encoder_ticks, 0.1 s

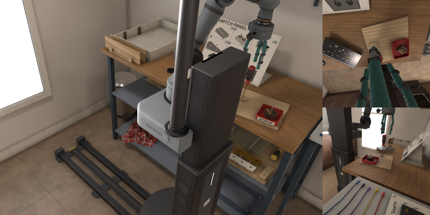R joints 55 61 18 92 -23 83 -91, -5 -445 1091, 1 -1 -100, -77 -64 0, 70. Torso joints 791. Base. Camera -543 791 1745, 54 -59 -60, -72 -70 5
2679,2743,2248,3096,1783,2995,1018,70,791,0,0,2048

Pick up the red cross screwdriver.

2679,2767,2268,3124,1820,2942,1006,60,791,0,0,2048
